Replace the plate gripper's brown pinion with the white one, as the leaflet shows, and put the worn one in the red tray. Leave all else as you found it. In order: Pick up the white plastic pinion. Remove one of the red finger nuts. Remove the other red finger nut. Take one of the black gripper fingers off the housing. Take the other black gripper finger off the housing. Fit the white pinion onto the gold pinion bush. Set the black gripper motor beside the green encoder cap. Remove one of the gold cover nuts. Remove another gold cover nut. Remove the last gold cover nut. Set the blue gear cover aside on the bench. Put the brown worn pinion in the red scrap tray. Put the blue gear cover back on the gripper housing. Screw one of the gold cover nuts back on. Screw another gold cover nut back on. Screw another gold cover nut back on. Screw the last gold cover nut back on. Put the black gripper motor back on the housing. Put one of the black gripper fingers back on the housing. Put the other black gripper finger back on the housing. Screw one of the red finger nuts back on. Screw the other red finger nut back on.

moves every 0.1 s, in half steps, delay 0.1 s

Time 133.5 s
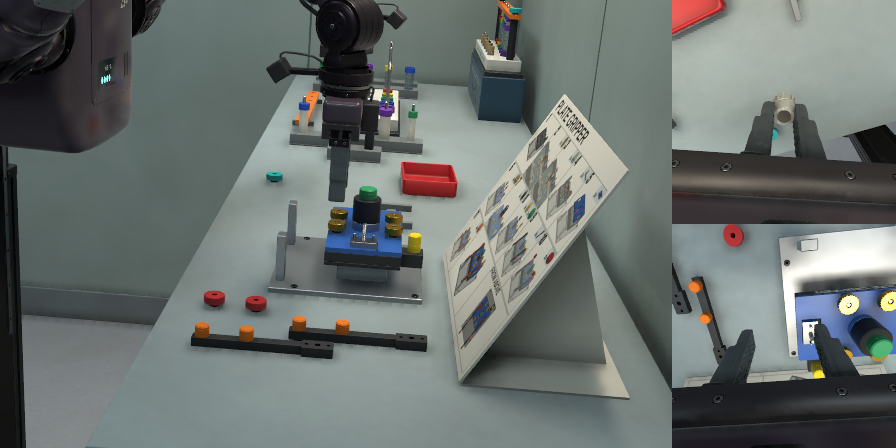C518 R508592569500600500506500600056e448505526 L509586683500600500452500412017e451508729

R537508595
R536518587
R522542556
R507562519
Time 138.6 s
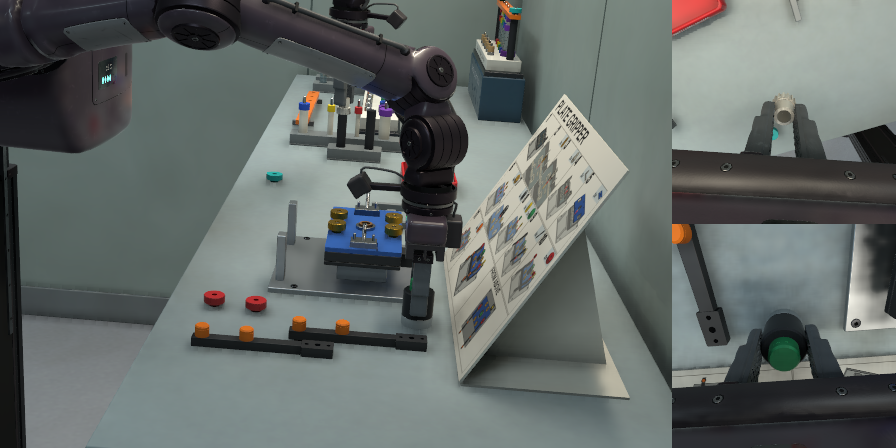C518 R534623549500600500506500600039e464528533 L509586683500600500452500412017e451508729

hold
hold
R498498498500500500517
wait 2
R496498500
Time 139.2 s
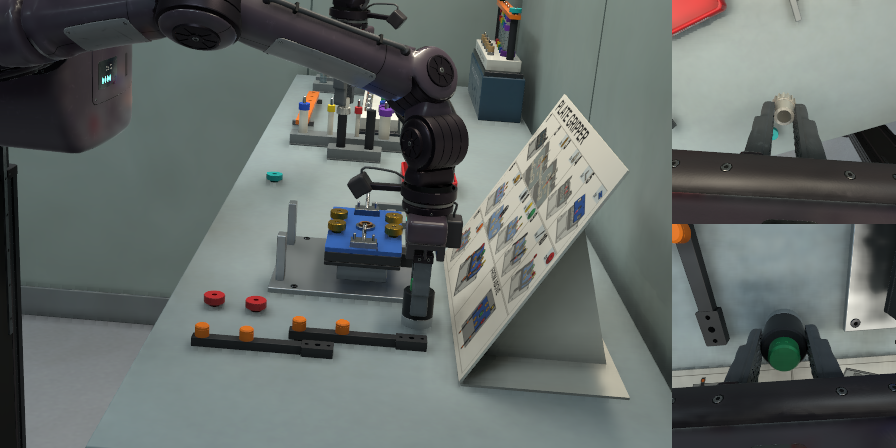C518 R534623549500600500506500600040e464528533 L509586683500600500452500412017e451508729

hold
hold
R496482500
R496452500
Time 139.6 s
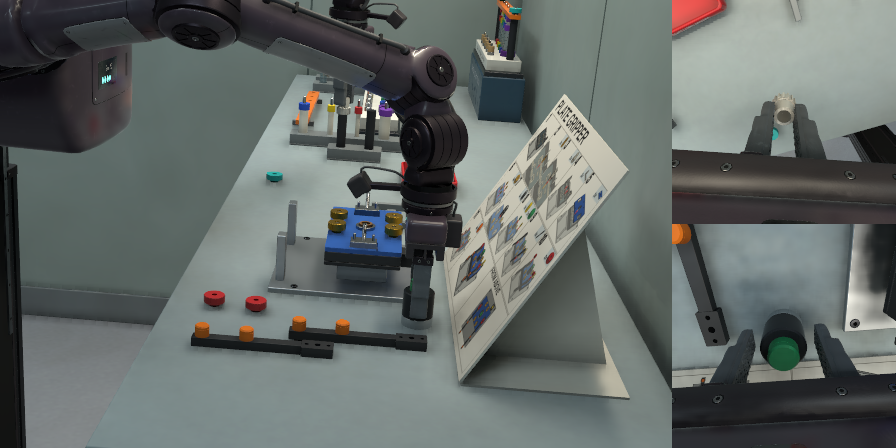C518 R534623549500600500506500600056e464528533 L509586683500600500452500412017e451508729

R498426500
R496414498
R496432500
R496468500
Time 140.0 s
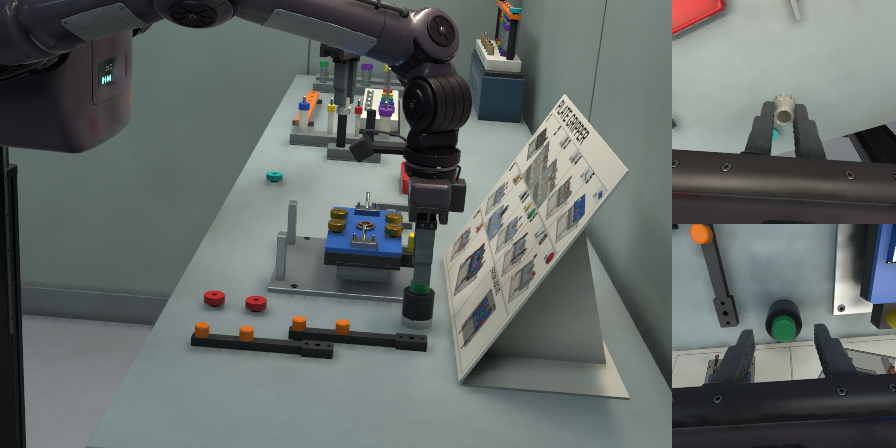C518 R534609549500600500506500600056e462521533 L509586683500600500452500412017e451508729

hold
hold
hold
hold
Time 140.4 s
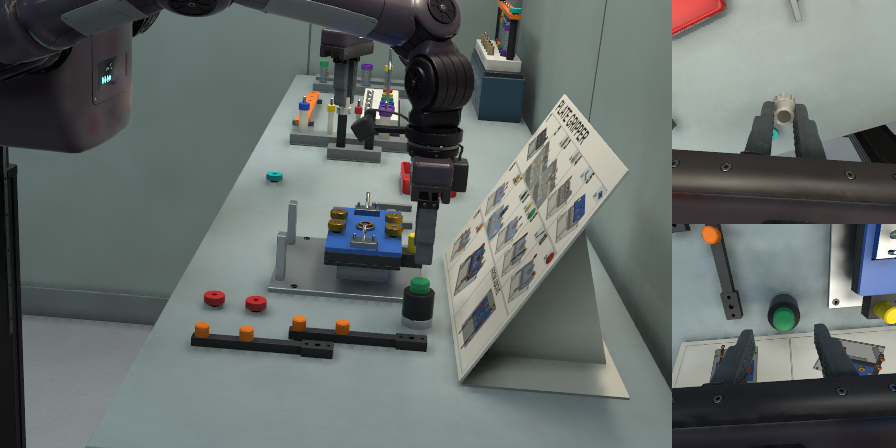C518 R534605549500600500506500600056e461519534 L509586683500600500452500412017e451508729

R485486517500546500480
R474474532500590500500e494494494
R467480542500600500500e492490493
R464488547500596500500e495500492
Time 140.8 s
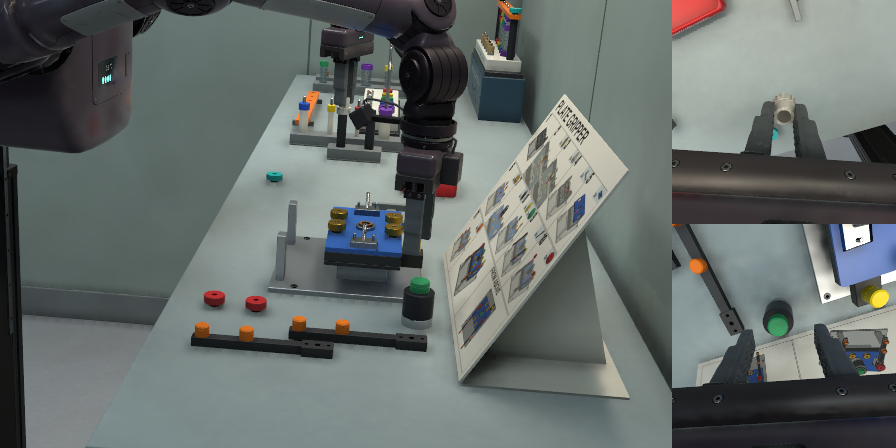C518 R532602552500600500538500592056e460518532 L509586683500600500452500412017e451508729

R460494551500598500500e499510490
R460496551500600500500e498504496
R460498553500600500500e500496504
R460498553502600500500e499488508
